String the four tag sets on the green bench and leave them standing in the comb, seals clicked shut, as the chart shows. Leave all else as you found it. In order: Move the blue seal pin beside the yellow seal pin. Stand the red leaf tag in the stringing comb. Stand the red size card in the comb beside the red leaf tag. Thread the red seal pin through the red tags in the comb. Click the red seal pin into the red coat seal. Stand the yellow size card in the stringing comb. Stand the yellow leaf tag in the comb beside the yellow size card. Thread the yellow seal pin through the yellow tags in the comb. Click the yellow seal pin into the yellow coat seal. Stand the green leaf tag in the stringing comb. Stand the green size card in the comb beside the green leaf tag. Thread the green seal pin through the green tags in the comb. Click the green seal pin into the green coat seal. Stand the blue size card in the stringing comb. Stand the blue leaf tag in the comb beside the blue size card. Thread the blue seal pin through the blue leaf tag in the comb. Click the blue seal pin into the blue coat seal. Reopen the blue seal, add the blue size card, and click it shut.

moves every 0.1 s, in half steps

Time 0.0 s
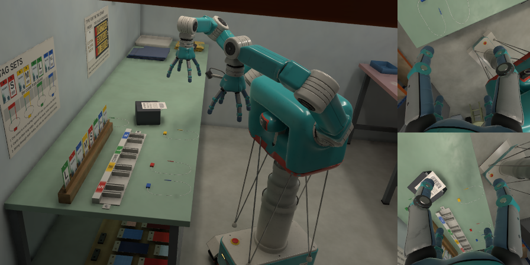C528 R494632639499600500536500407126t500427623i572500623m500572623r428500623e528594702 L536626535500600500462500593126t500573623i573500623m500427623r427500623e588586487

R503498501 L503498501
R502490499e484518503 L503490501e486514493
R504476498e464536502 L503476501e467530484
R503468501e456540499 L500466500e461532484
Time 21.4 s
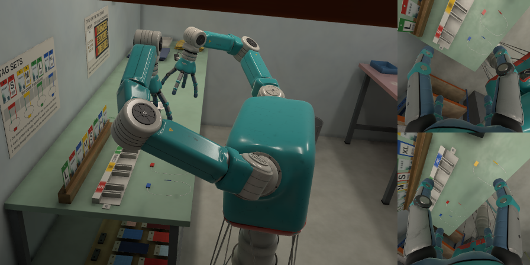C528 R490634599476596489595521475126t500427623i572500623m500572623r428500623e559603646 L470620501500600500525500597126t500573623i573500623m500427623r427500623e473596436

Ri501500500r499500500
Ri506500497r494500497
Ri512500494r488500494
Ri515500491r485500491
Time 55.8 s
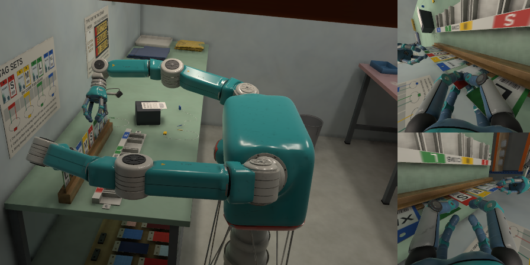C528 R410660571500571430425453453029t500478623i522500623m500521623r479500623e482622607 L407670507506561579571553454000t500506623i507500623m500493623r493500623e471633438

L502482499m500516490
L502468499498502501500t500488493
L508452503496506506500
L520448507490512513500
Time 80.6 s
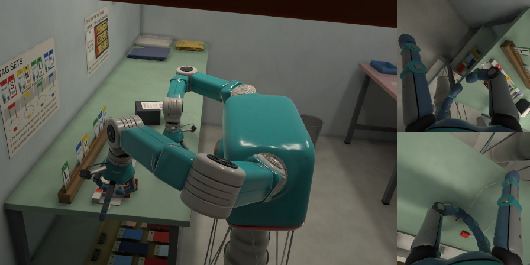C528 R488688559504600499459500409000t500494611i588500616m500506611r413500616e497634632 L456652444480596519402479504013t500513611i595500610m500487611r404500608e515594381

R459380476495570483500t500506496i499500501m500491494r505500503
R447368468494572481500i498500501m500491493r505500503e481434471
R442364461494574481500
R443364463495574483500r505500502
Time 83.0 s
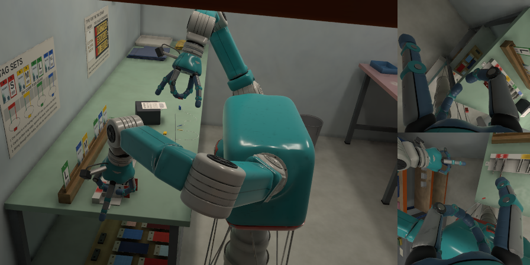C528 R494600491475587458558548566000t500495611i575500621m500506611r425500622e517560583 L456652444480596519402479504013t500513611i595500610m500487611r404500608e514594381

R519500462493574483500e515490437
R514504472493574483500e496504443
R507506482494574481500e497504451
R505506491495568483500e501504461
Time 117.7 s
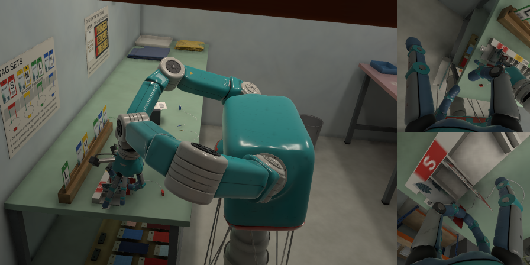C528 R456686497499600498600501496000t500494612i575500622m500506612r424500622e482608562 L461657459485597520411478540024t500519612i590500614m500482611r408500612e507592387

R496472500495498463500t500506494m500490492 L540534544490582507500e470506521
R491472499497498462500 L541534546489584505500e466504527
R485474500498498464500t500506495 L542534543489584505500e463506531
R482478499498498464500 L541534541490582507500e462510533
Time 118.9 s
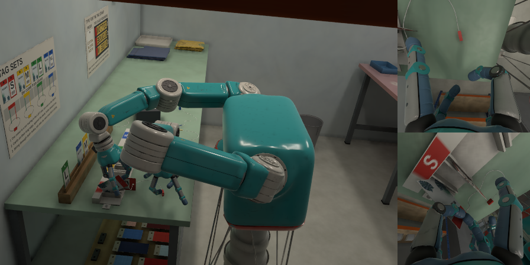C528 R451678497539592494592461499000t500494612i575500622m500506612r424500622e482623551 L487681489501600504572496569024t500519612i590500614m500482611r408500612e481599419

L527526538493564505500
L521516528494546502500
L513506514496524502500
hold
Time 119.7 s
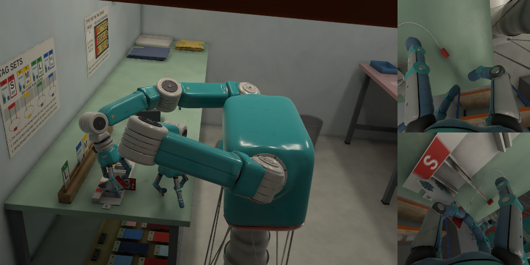C528 R451678497539592494592461499000t500494612i575500622m500506612r424500622e482623551 L491685494500600500589500546024t500519612i590500614m500482611r408500612e478602430

hold
hold
hold
hold
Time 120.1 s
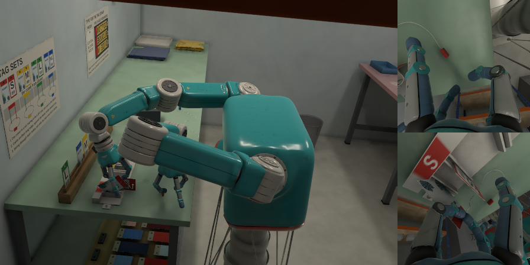C528 R451678497539592494592461499000t500494612i575500622m500506612r424500622e482623551 L491685494500600500589500546024t500519612i590500614m500482611r408500612e478602430

hold
hold
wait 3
L489510524500512500500
L475524550500522500500
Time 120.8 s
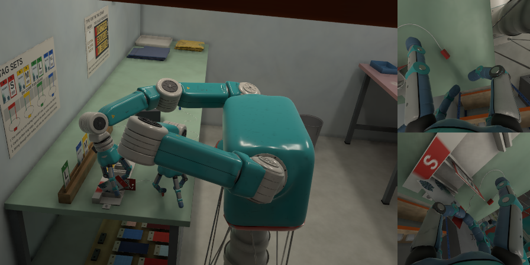C528 R451678497539592495592461499000t500494612i575500622m500506612r424500622e482623551 L490686496500600500590500543024t500519612i590500614m500482611r408500612e477603431

L468536563500526500500
L469540561502526499500
L483534537502516499500
L497524512501506502500
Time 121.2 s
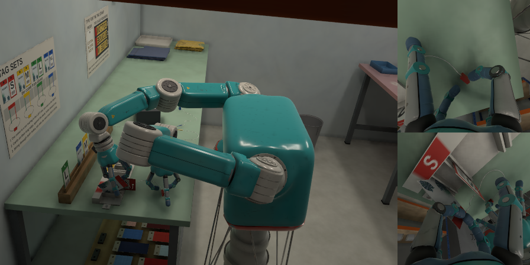C528 R451678498539592494592461499000t500494612i575500622m500506612r424500622e482623551 L484694508501600500596499527024t500519612i590500614m500482611r408500612e473612442

L501514502
L502510499
L502504499
hold
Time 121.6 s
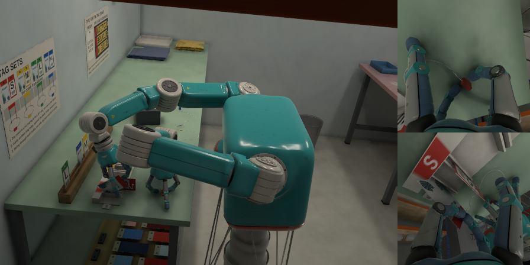C528 R451678497539592494592461499000t500494612i575500622m500506612r424500622e482623551 L483697508500600500596500527024t500519612i590500614m500482611r408500612e473614443

hold
hold
Lt500494500i506500495m500505500r496500496
hold
Lm500505500
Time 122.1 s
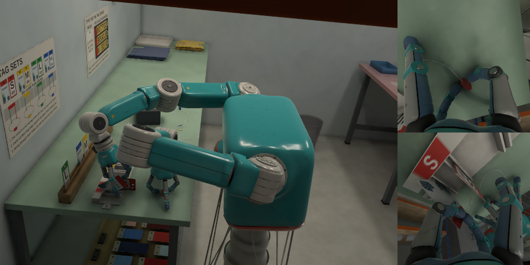C528 R451678497539592494592461499000t500494612i575500622m500506612r424500622e482623551 L484697508500600500596500527017t500515612i593500612m500484612r408500612e473613443

L502494499t500495500m500506500
L502484499t500495500i502500498m500506500e503488503
L502474499498496501500t500495500m500506500e505478502
L501468493495480509500t500495499m500506499
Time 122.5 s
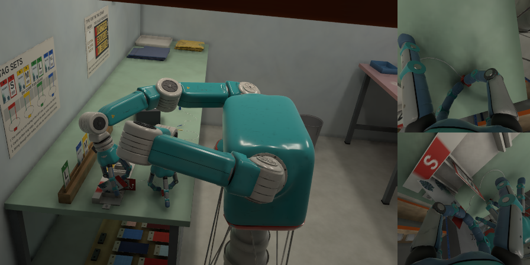C528 R451678497539592494592461499000t500494612i575500622m500506612r424500622e482623551 L483694508500600500596500528005t500509612i595500610m500491612r408500612e474611443

L502466484493462518500t500495499m500506499
L502472475492446527500m500503499
L505478470494436533500t500498498i501500499m500504497r497500497
L503480471500432535500t500496497i499500501m500507495r499500499
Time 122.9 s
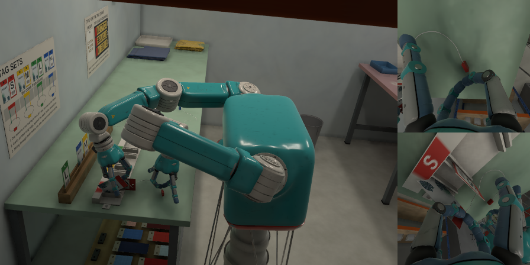C528 R451678497539592494592461499000t500494612i575500622m500506612r424500622e482623551 L483688503483598491577519561000t500505611i594500610m500494611r408500612e477601446

L501478471503432538500t500498499i496500503m500504498r501500501e522458527
L497478473508434540500r501500501e522460527
L495478474515434541500e518470523
L489478474522436543500i497500502e517474519
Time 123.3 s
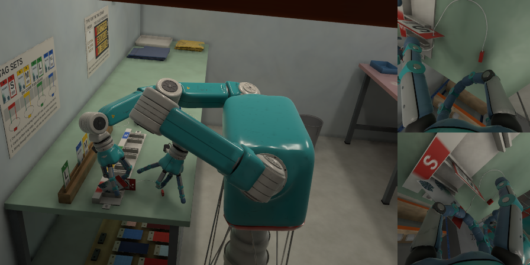C528 R451678498539592494592461499000t500494612i575500622m500506612r424500622e482623551 L482684496461590483530530591000t500505611i590500613m500495611r409500613e482593451

L485478476525440544500i496500502
L480480478529442544500i496500502
L475482476536444544500
L468486476540450544500
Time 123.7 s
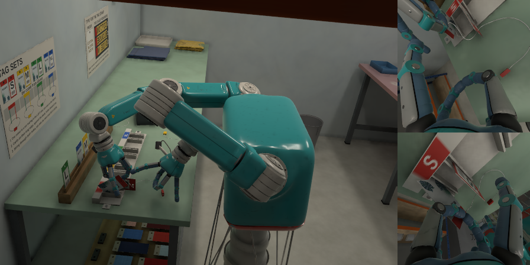C528 R451678498539592494592461499000t500494612i575500622m500506612r424500622e482623551 L478680492443580480485514598000t500505611i586500616m500495611r409500613e484590454

L465488478545454544500
L462492481550456542500
L460496482555460542500
L459500485557466541500
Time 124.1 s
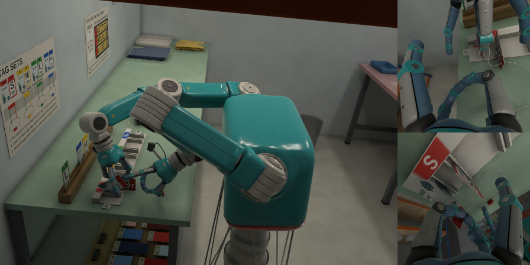C528 R451678497539592494592461499000t500494612i575500622m500506612r424500622e482623551 L468678486423562484454464581000t500505611i586500616m500495611r409500613e481594452

L460502487560470540500m500503498
L461504490565474536500e477546477
L465506493569478534500e486532493
L464508498567482530500t500499499e487534495
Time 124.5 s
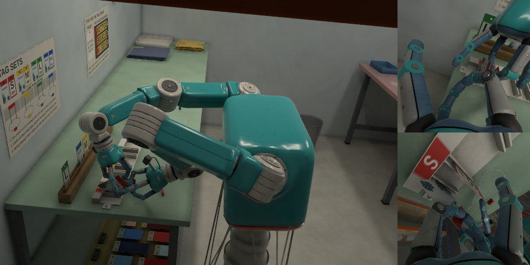C528 R451678497539592494592461499000t500494612i575500622m500506612r424500622e482623551 L458679484411544493457420542000t500505611i586500616m500495611r409500613e477603448

L465508504563488526500m500502498e483546481
R502498499 L468506507548492517500e487540479
L471504512531494511500
L478502514516494506500
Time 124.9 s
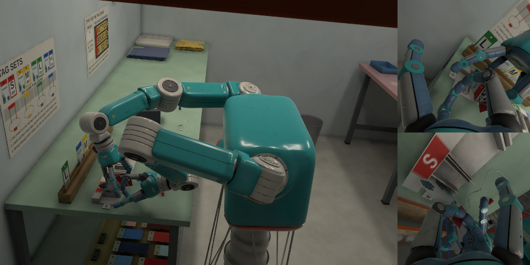C528 R452678497539592495592461499000t500494612i575500622m500506612r424500622e482623551 L453681485406533503467406508000t500505611i586500616m500495611r410500614e474610443

hold
hold
L486496513
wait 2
R497498503
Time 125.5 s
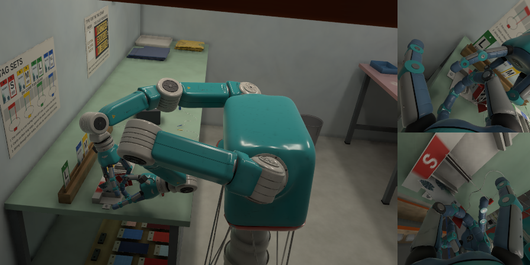C528 R452678497539592495592461499000t500494612i575500622m500506612r424500622e482623551 L453681485406533505468406506000t500505611i586500616m500495611r411500615e474611443

L485496511
R497500503
hold
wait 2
L492494506
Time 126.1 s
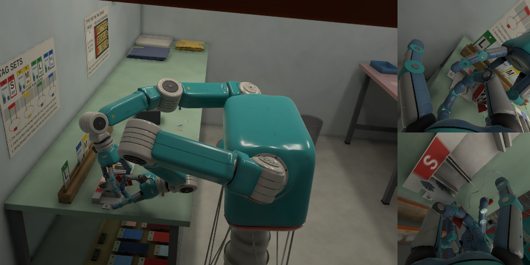C528 R451678497539592495592461499000t500494612i575500622m500506612r424500622e482624551 L453681485406533505468406506000t500505611i586500616m500495611r411500615e474611443

L501490502496490502500r499500499
L519476505486494497500t500503499i502500499m500498499
L540464512473502492500t500509500i505500497m500491500r495500496e520448542
L551466518453510485500t500513501i510500493m500486501r493500494e534422564
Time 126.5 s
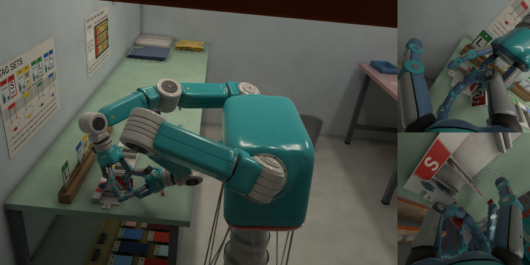C528 R451679498539592495592461499000t500494612i575500622m500506612r424500622e482624551 L458676486407537502465409521006t500511611i589500614m500491610r408500613e476605447

L551476522435516480500t500511501m500488501r494500495e538426564
L545484524429520476500r497500497e538440554
L540492522428524474500t500502500r497500497e539450546
L536496524430528473500
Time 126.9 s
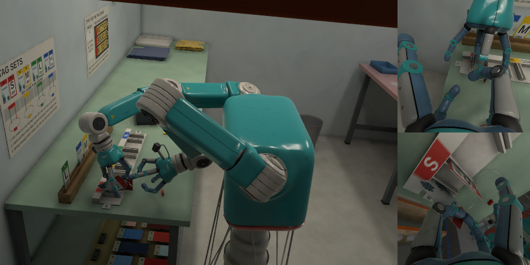C528 R451678498539592494592461499000t500494612i575500622m500506612r424500622e482624551 L467674491414550494458435564024t500519611i596500609m500482611r406500611e484591459

L534496525434530472500r497500497
L531498526437534468500e515480509
L528500525440538465500e513486505
L523502523443540463500e512486502
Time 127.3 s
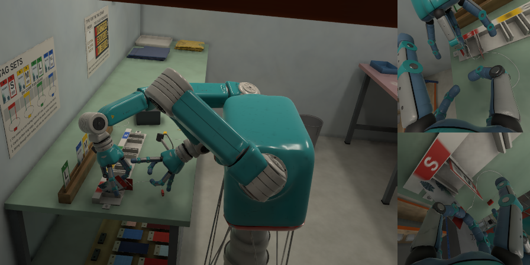C528 R451678498539592494592461499000t500494612i575500622m500506612r424500622e482624551 L474675497427567486472490596025t500519611i596500609m500481611r406500611e489585463

L523504523448544463500
L519506520455548460500
L516506517460550456500
L513506516464552456500
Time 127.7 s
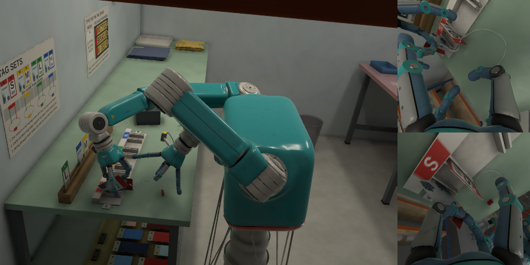C528 R451678498539592494592461499000t500494612i575500622m500506612r424500622e482624551 L478677501445582484511526596025t500519611i596500609m500481611r406500611e489584460

L513508516471554456500
L512508512478558457500
L509510511482560458500
L509510511487562458500
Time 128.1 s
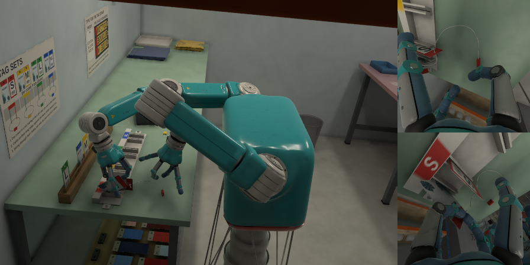C528 R451678498539592494592461499000t500494612i575500622m500506612r424500622e482624551 L481680504466593488553530579025t500519611i596500609m500481611r406500611e484589453

L509510511492564460500e474536463
L507512510499564461500e476540463
L507512510504562464500
L506510508505552472500
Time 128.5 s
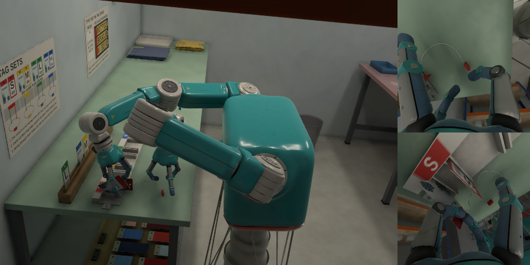C528 R451679498539592494592461499000t500494612i575500622m500506612r424500622e481624551 L483683507491600497590509543025t500519611i596500609m500481611r406500611e478598444

L505504507505538481500
L506502504502520490500
L503498501
hold
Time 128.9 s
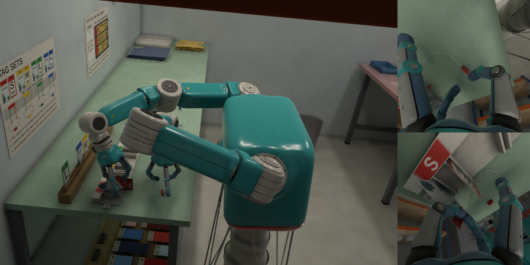C528 R451678498539592494592461499000t500494612i575500622m500506612r424500622e481624551 L484684508500600500596500527025t500519611i596500609m500481611r406500611e476603442

hold
hold
hold
L502510499
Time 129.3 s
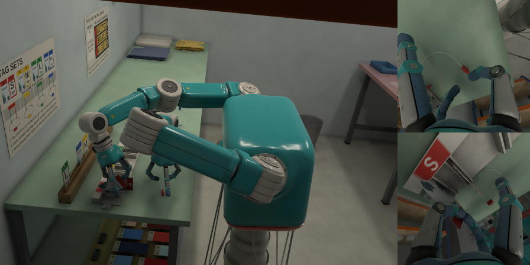C528 R451678498539592494592461499000t500494612i575500622m500506612r424500622e481624551 L483684508500600500596500527025t500519611i596500609m500481611r406500611e476602442

L502522499
L501532502
L501538502
L502536499
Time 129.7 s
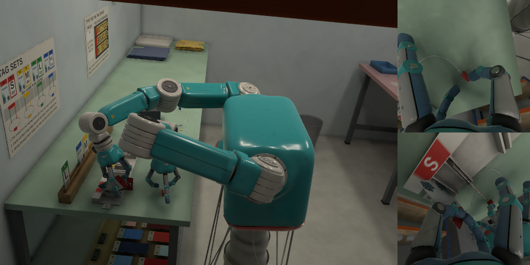C528 R451678498539592494592461499000t500494612i575500622m500506612r424500622e481624551 L483691508500600500596500527025t500519611i596500609m500481611r406500611e475607443

L502528499
L502522499
L502518499
L500512500
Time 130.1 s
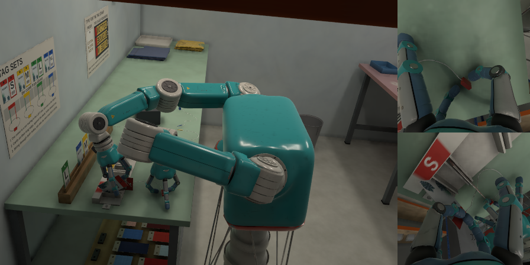C528 R451678498539592494592461499000t500494612i575500622m500506612r424500622e482624551 L483697508500600500596500527025t500519611i596500609m500481611r406500611e474610444

L500508500
hold
hold
hold
L503498501
hold
hold
L502498499
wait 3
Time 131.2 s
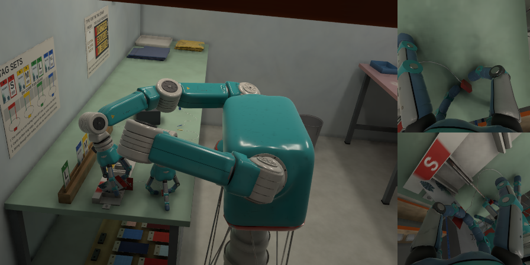C528 R451678498539592494592461499000t500494612i575500622m500506612r424500622e481624551 L483699508500600500596500527024t500519611i596500609m500481611r406500611e474611445

L500500500
hold
L502500499
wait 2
L502498499
Lt500496500m500504500r497500498
Lt500495500m500505500
hold
Lt500496500m500505500
